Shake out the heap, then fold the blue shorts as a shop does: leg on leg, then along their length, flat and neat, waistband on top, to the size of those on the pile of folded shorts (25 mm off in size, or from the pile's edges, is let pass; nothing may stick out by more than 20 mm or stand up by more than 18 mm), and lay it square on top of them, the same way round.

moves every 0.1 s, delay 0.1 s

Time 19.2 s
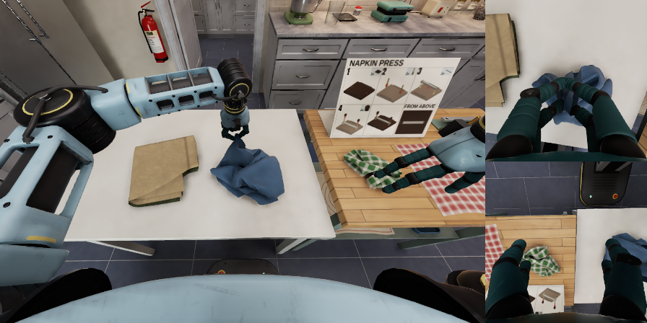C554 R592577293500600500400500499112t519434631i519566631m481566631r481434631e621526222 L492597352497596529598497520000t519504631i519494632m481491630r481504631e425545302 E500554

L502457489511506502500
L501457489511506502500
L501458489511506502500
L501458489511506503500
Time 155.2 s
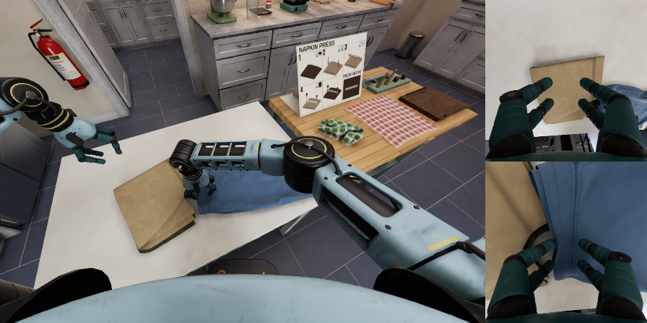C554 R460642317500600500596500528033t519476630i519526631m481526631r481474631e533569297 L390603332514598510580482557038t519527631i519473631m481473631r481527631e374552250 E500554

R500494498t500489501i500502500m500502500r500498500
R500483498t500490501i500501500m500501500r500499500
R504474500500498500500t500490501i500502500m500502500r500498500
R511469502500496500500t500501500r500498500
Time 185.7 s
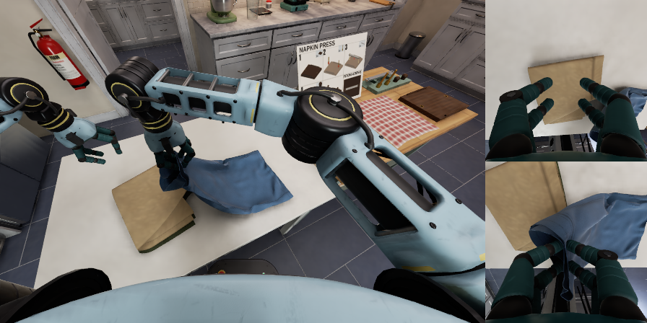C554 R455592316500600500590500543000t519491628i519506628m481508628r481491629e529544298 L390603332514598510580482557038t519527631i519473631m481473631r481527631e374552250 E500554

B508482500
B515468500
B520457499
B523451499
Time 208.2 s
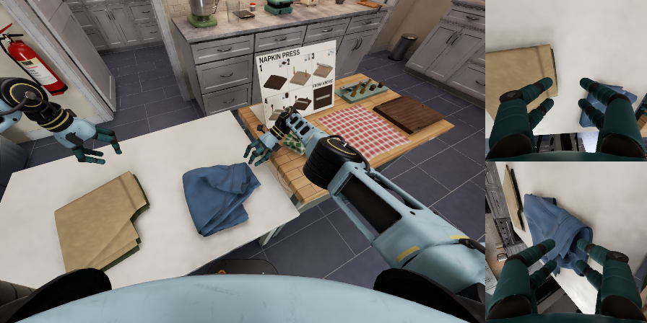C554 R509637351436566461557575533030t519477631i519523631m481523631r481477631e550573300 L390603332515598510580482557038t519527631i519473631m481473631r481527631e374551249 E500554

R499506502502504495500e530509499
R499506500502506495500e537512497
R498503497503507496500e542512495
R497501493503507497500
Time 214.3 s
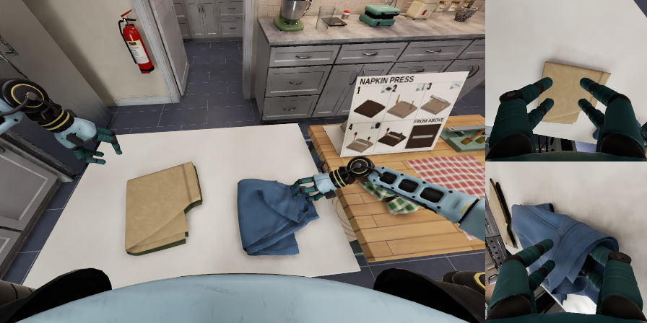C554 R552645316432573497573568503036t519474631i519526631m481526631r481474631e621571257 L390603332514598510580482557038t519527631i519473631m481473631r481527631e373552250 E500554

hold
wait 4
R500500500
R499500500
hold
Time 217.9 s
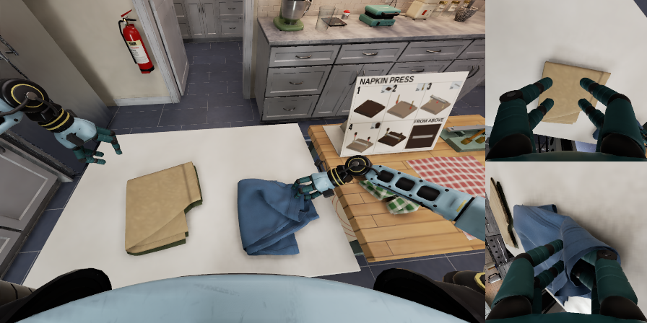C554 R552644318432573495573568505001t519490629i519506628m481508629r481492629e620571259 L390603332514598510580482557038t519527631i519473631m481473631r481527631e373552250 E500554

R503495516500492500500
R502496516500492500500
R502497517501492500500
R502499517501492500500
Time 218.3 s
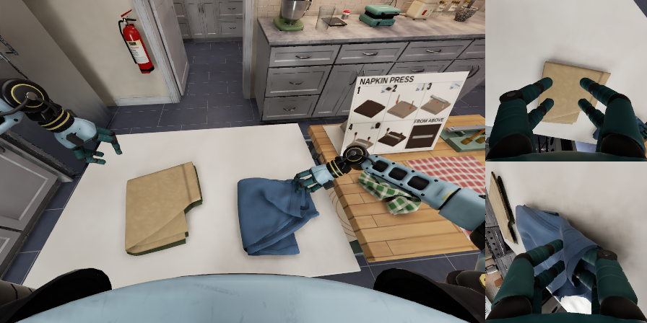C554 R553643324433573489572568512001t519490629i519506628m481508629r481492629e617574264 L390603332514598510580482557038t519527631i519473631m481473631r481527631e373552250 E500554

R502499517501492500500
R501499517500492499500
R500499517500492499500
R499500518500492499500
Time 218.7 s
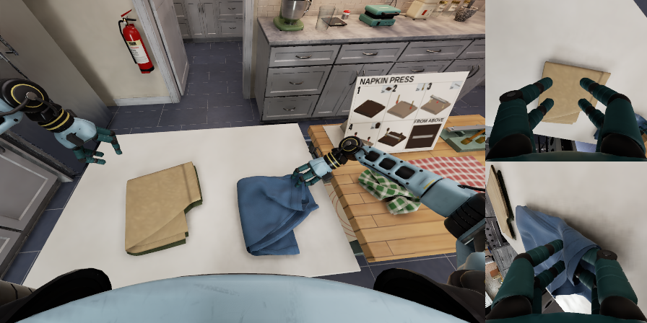C554 R553643330434573482571568519001t519490629i519506628m481508629r481492629e612577271 L390603332514598510580482557038t519527631i519473631m481473631r481527631e373552250 E500554

R498502518500492500500
R498503519501492500500
R499503516501493500500
R499502513501495500500
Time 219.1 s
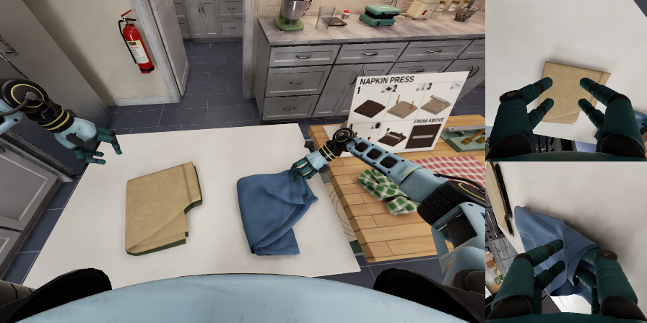C554 R552644336436573476568568526001t519490629i519506628m481508629r481492629e605579279 L390603332514598510580482557038t519527631i519473631m481473631r481527631e374552249 E500554

R500502507
hold
hold
hold
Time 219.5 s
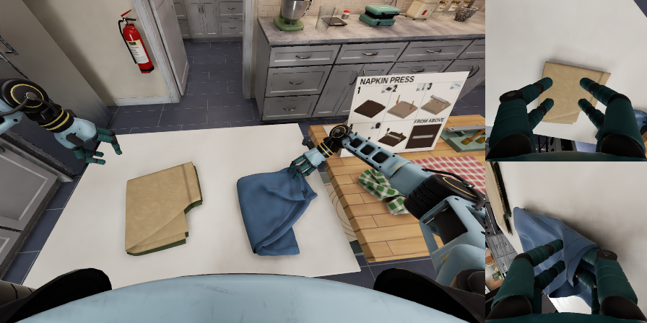C554 R552645338436573475568568527001t519490629i519506628m481508629r481492629e602580281 L390603332514598510580482557038t519527631i519473631m481473631r481527631e374552249 E500554

R499495497502501500500
R497490494505502500500
R495484490507504500500
R493479486509506501500
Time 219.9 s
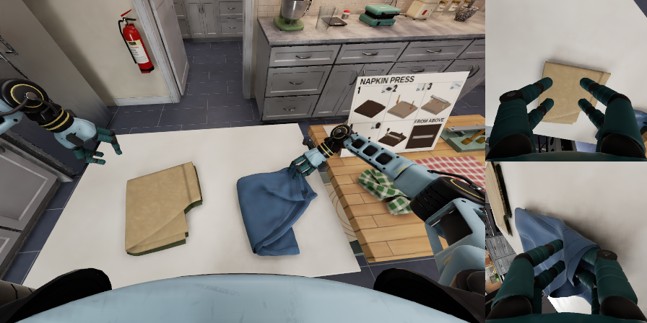C554 R551642337436574480569567529001t519490629i519506628m481508629r481492629e606578278 L390603332515598510580482557038t519527631i519473631m481473631r481527631e374552249 E500554

R492477483510507502500
R491476483511507502500
R490475483511507503500
R489475483511507503500
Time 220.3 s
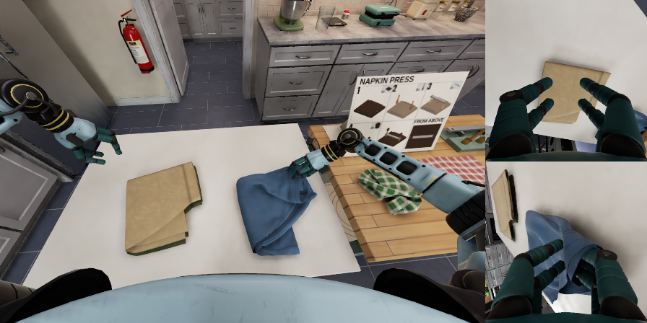C554 R548634332434575495570564531001t519490629i519506628m481508629r481492629e616573268 L390603332515598510580482557038t519527631i519473631m481473631r481527631e373552250 E500554

R488475482511506504500
R487475482511506504500
R487476482511506504500
R487477483511506504500
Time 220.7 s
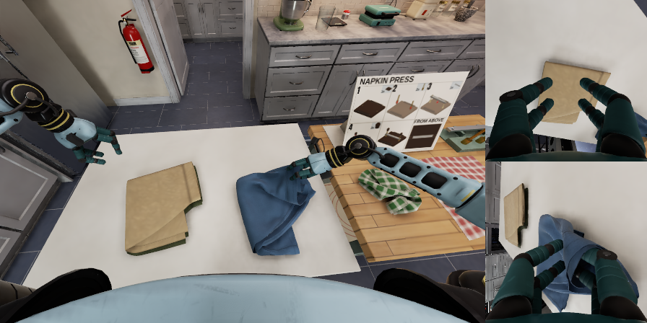C554 R544625327432572510571562534001t519490629i519506628m481508629r481492629e622567259 L390603332515598510580482557038t519527631i519473631m481473631r481527631e373552250 E500554

R487479483511505504500
R487480484511505504500
R487481484511505504500
R487482485511505504500
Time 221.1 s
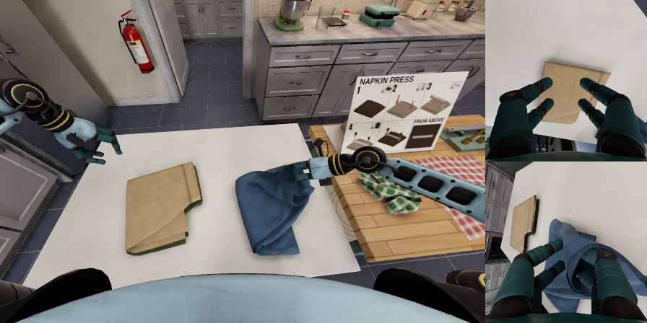C554 R539618322430567525571560538001t519490629i519506628m481508629r481492629e625561251 L390603332514598510580482557038t519527631i519473631m481473631r481527631e373552250 E500554

R488485487510504504500
R491489490508503503500
R494494493
hold
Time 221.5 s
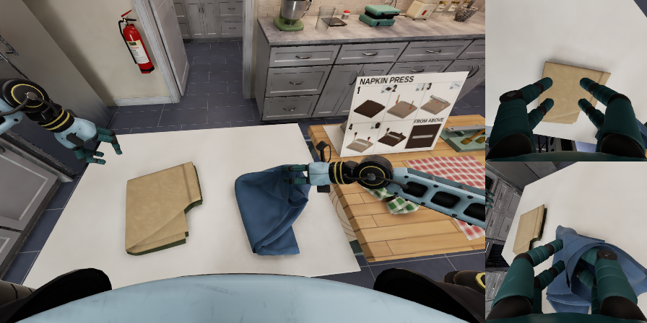C554 R536614318429562534570558541001t519490629i519506628m481508628r481492629e626558248 L390603332514598510580482557038t519527631i519473631m481473631r481527631e374552250 E500554

hold
R500499499500500501500
hold
hold
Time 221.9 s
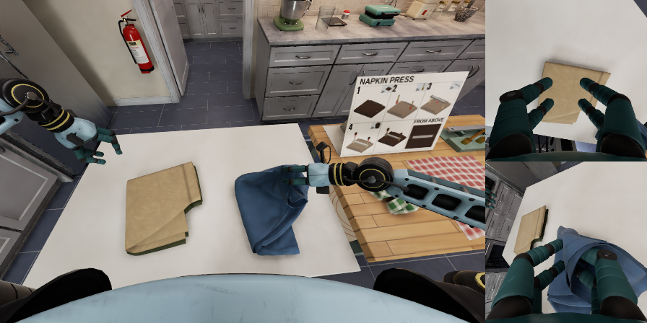C554 R535614318429561534570559540001t519490629i519506628m481508628r481492629e626558248 L390603332514598510580482557038t519527631i519473631m481473631r481527631e374552250 E500554

hold
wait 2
R496495500499500498500
R492490502498501496500
R486485503496502493500
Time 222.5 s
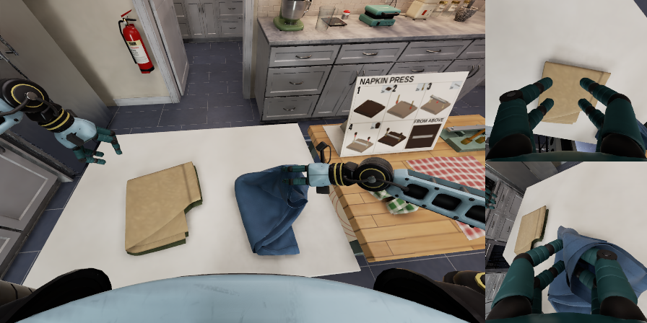C554 R535613318429562534571558540001t519490629i519506628m481508628r481492629e626558249 L390603332514598510580482557038t519527631i519473631m481473631r481527631e373552250 E500554

R483482505495503491500
R480480506494503490500
R479479507494504490500e487513536
R479480507494504490500
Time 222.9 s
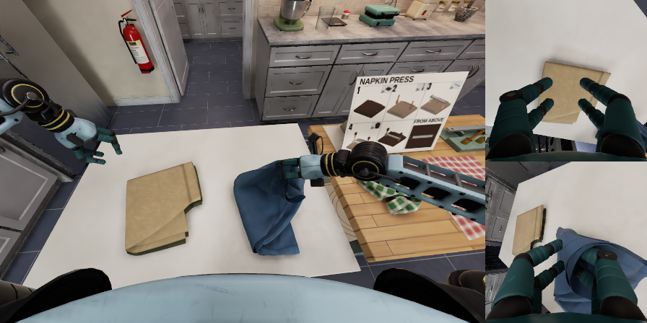C554 R529608320437571531578553534001t519490629i519507628m481508629r481492629e623563258 L390603332514598510580482557038t519527631i519473631m481473631r481527631e374552250 E500554

R478481507494504490500
R478483506493503490500
R478484507493503490500
R477485507494503489500
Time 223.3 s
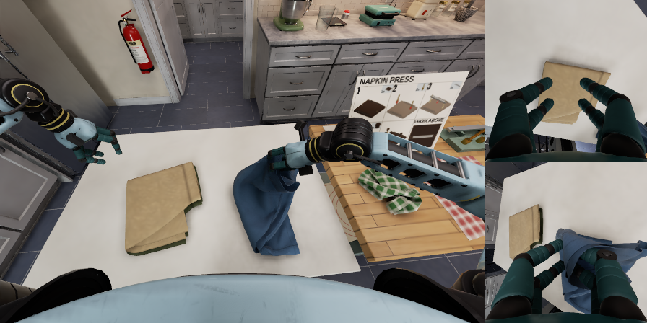C554 R521602323448581527585546526001t519490629i519507629m481508629r481492629e615567273 L390603332514598510580482557038t519527631i519473631m481473631r481527631e374552250 E500554

R477486508494502489500
R476487508494501489500
R476488508494501490500
R476488508494501490500
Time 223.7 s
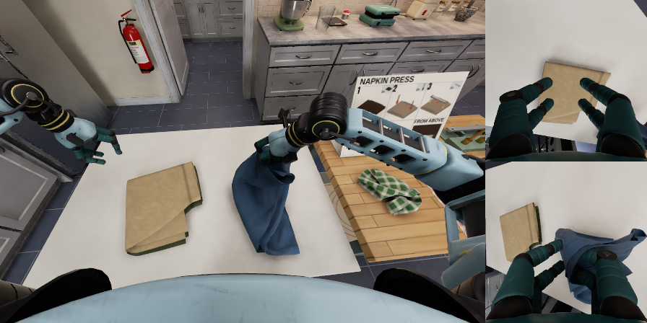C554 R513597326460589521591536521001t519490629i519507629m481508629r481492629e602566287 L390603332514598510580482557038t519527631i519473631m481473631r481527631e374552250 E500554

R476489508494502489500
R476490508494501489500
R475491508494501489500
R475492508493501490500
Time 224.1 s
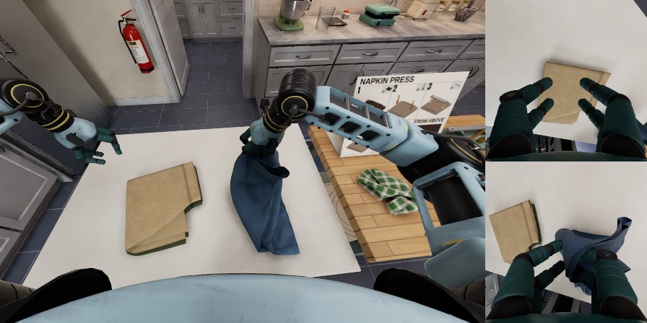C554 R505594329472595514595525517001t519490629i519507629m481508629r481493629e588562298 L390603332514598510580482557038t519527631i519473631m481473631r481527631e374552249 E500554

R474494508493501490500
R474495508493500491500t500520489
R474495507493499491500
R478496506494499492500
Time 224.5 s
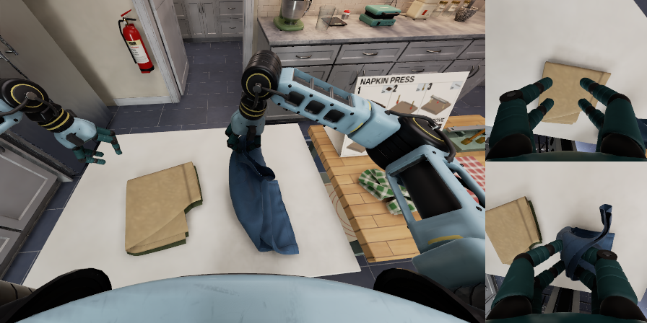C554 R495592332484599505598515515001t519490628i519507629m481508629r481493629e572558304 L390603332514598510580482557038t519527631i519473631m481473631r481527631e374552249 E500554

R482497504495500494500
R490498502
R496498500499500499500
hold
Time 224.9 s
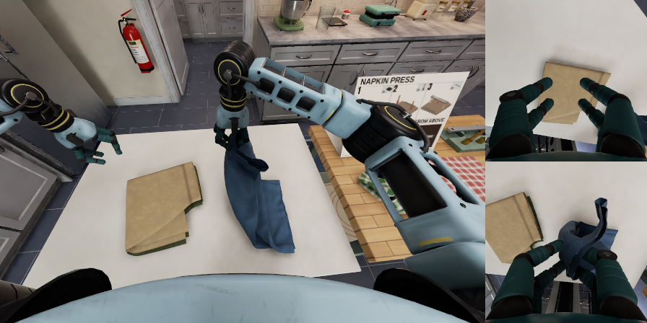C554 R490592333491600499599509514001t519490628i519507629m481508629r481493629e563555305 L390603332514598510580482557038t519527631i519473631m481473631r481527631e374552249 E500554

hold
R501499499501500500500
hold
hold
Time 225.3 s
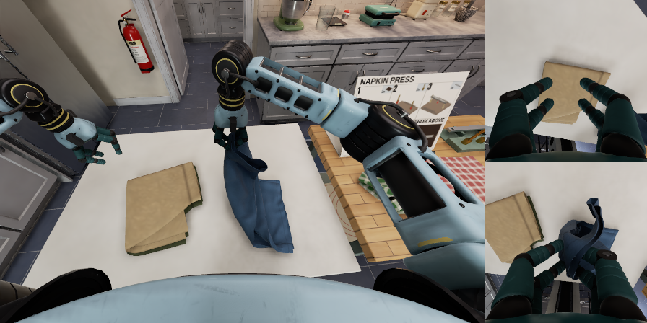C554 R489592333491600499599509515001t519490628i519507629m481508629r481493629e563555305 L390603332514598510580482557038t519527631i519473631m481473631r481527631e374552249 E500554

hold
hold
hold
hold
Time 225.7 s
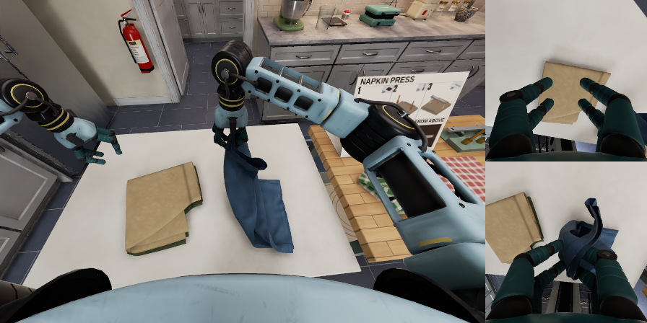C554 R489592333491600499599509515001t519490628i519507629m481508629r481493629e563555305 L390603332514598510580482557038t519527631i519473631m481473631r481527631e374552249 E500554

hold
hold
hold
hold
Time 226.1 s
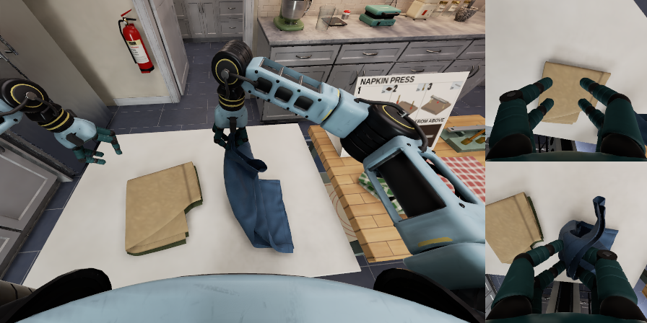C554 R489592333491600499599509515001t519490628i519507629m481508629r481493629e563555305 L390603332515598510580482557038t519527631i519473631m481473631r481527631e374552249 E500554

hold
hold
hold
hold
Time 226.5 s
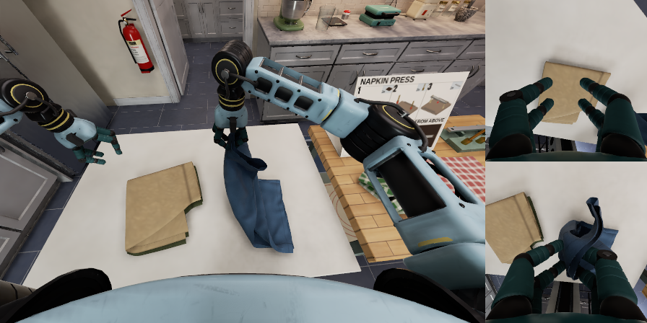C554 R489592333491600499599509515001t519490628i519507629m481508629r481493629e563555305 L390603332514598510580482557038t519527631i519473631m481473631r481527631e374552249 E500554

hold
hold
hold
hold
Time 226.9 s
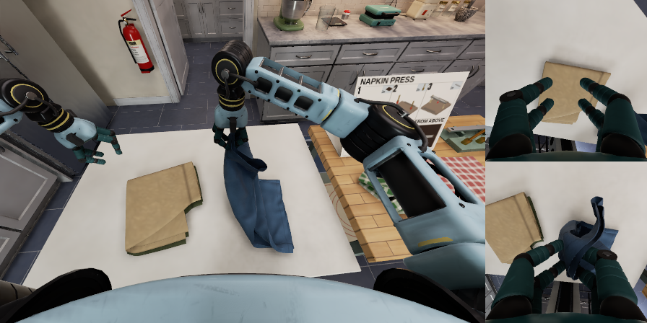C554 R489592333491600499599509515001t519490628i519507629m481508629r481493629e563555305 L390603332514598510580482557038t519527631i519473631m481473631r481527631e374552249 E500554

hold
hold
hold
hold
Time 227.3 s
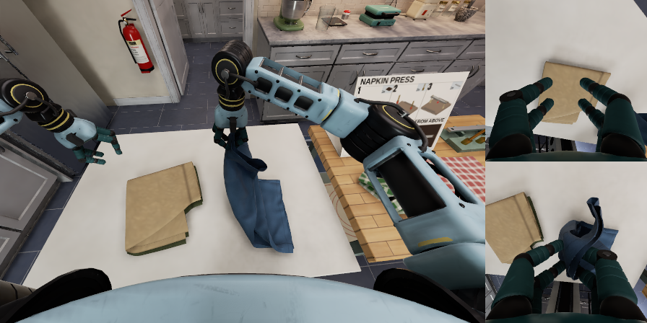C554 R489592333491600499599509515001t519490628i519507629m481508629r481493629e563555305 L390603332514598510580482557038t519527631i519473631m481473631r481527631e374552249 E500554

hold
hold
hold
R500499498 B500500499
R499499498 B501500497
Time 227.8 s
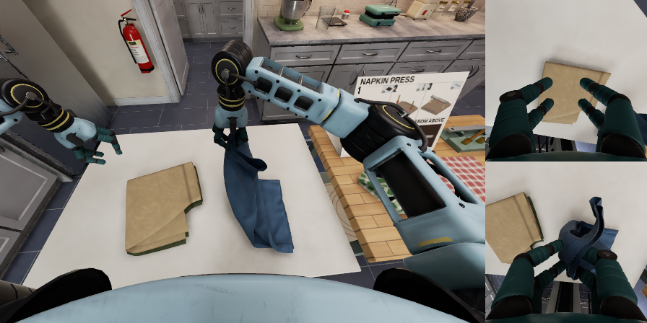C554 R489592333491600499599509515001t519490628i519507629m481508629r481493629e563555305 L390603332514598510580482557038t519527631i519473631m481473631r481527631e374552249 E500554

R497499497500499500500 B501501495
R496499497500498500500 B501501493
R494499496500498500500 B502501491
R493499495500497500500 B502501489
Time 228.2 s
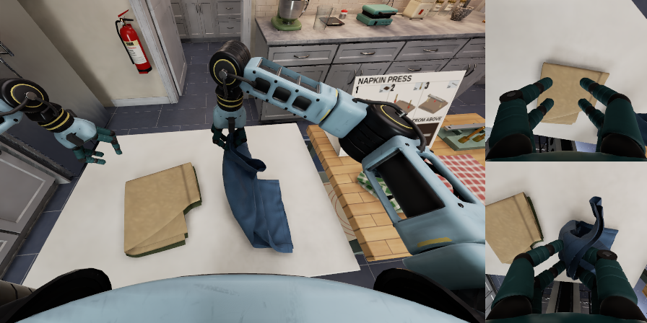C554 R488592333491600499598509516001t519490628i519507629m481508629r481493629e562555305 L390603332515598510580482557038t519527631i519473631m481473631r481527631e374552250 E500554

R491499495500497500500 B503502487
R489499493500496500500 B503502485
R488499493500496500500 B503502484
R487499492500496500500 B503502483
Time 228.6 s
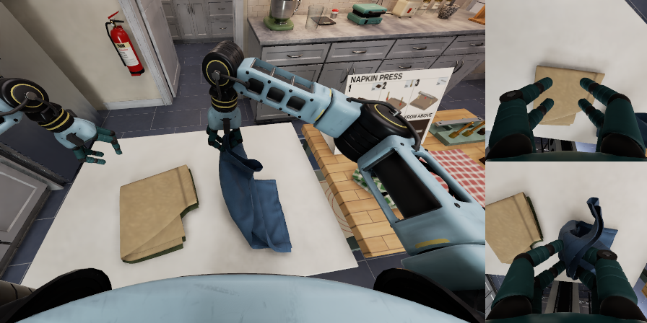C554 R484592331492600498598508520001t519490628i519507629m481508629r481493629e559555305 L390603332514598510580482557038t519527631i519473631m481473631r481527631e374552250 E500554

R486499491501496501500 B504503481
R485499490501495501500 B504503479
R484499490500495500500 B504503478
R484499490500494500500 B505503478
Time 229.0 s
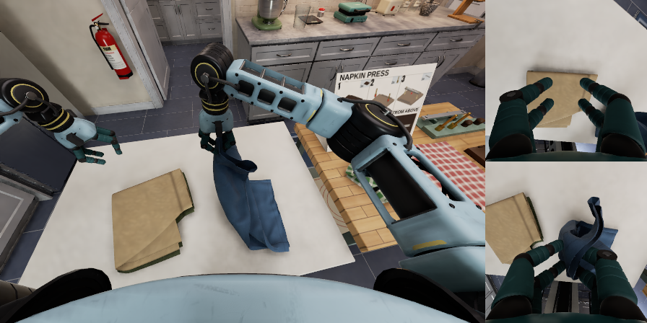C554 R479592328491600498596509525001t519490628i519507629m481508629r481493629e554554305 L390603332514598510580482557038t519527631i519473631m481473631r481527631e374552251 E500554

R484499489500494500500 B505503477
R483499488500494501500 B505503476
R483499487500494501500 B505503476
R483499487501494500500 B505503476
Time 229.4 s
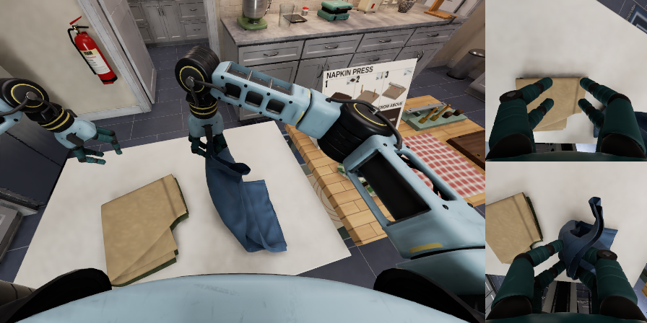C554 R473592325492600497594509532001t519490628i519507629m481508629r481493629e549554304 L390603332514598510580482557038t519527631i519473631m481473631r481527631e374552251 E500554

R484499487501494500500 B505503476
R484499487501494500500 B504503476
R484499487500495501500 B504502477
R485498486500495500500 B505502478
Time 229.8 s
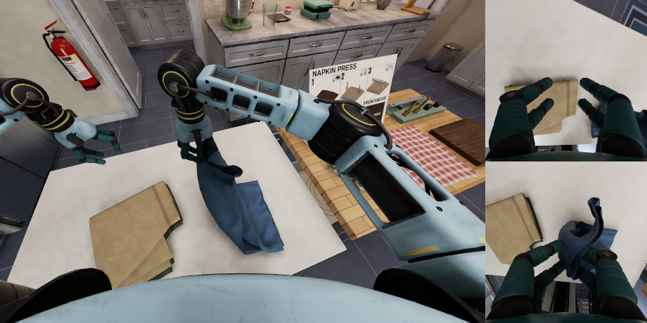C554 R467592321492600497592509539001t519490628i519507629m481508629r481493629e544553303 L390603332514598510580482557038t519527631i519473631m481473631r481527631e374552251 E500554

R486498486500495500500 B505503478
R487499488500495500500 B504503479
R487500487500495500500 B504503481
R489499487500495501500 B504502482
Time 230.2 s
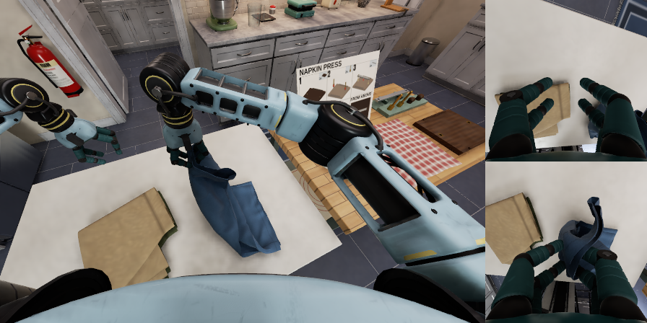C554 R461592316492600496589509544001t519490628i519507629m481508629r481493629e539552302 L390603332514598510580482557038t519527631i519473631m481473631r481527631e374552250 E500554

R490499488500496501500 B503502483
R492499490500496501500 B502502485
R492499491501497500500 B502502487
R493499491501497500500 B503501488
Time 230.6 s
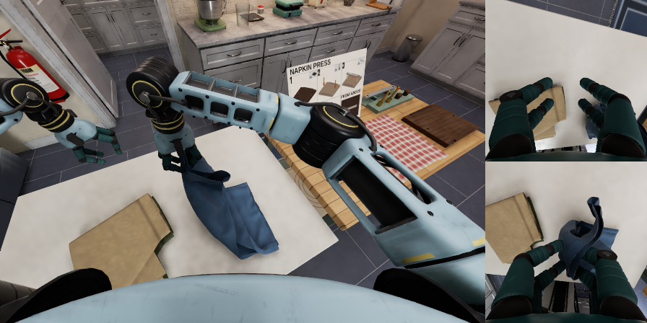C554 R458592313492600496587509549001t519490628i519507629m481508629r481493629e536552301 L390603332514598510580482557038t519527631i519473631m481473631r481527631e374552250 E500554

R494499493 B502501490
R496499494500498500500 B501501493
B501501495
R499498496500499500500 B501500497
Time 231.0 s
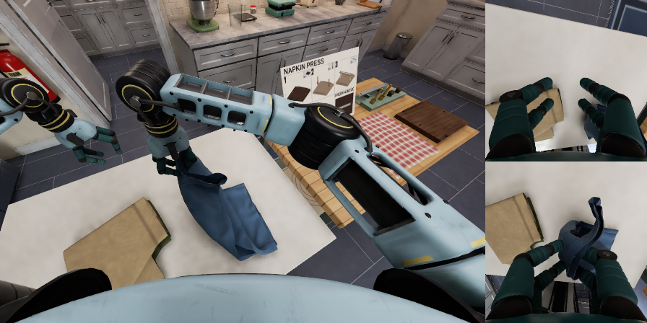C554 R455592310492600496585509551001t519490628i519507629m481508629r481493629e534552300 L390603332514598510580482557038t519527631i519473631m481473631r481527631e374552250 E500554

hold
hold
hold
hold
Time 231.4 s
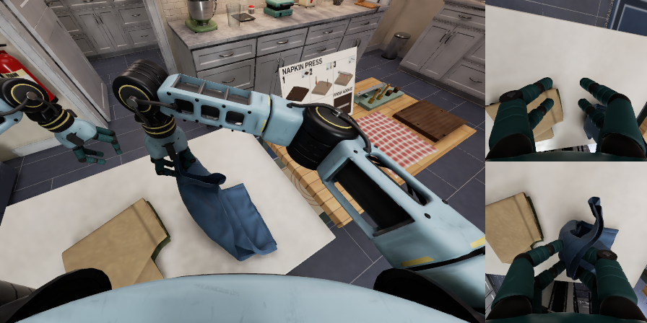C554 R455592310492600495585509552001t519490628i519507629m481508629r481493629e534552300 L390603332514598510580482557038t519527631i519473631m481473631r481527631e374552249 E500554

hold
hold
L504499498498499498500t500501500i500499500
L507499497496499496500m500499500r500501500
L511499496494498493500
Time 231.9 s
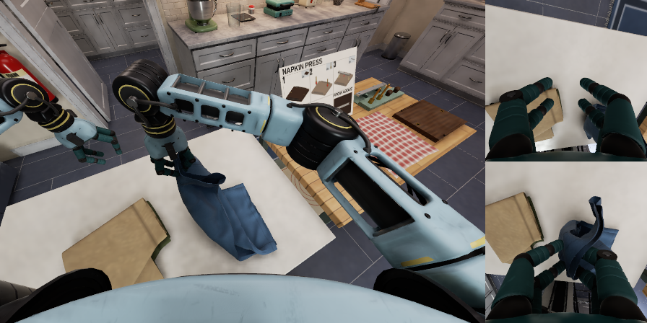C554 R455592310492600496585509552001t519490628i519507629m481508629r481493629e534552300 L391603331516598509580482558039t519528631i519472631m481473631r481527631e374552250 E500554

L514499496493497491500t500501500i500499500
L515500495492496490500m500499500r500501500
L515500495491496489500i500499500r500501500
L516500494491496489500
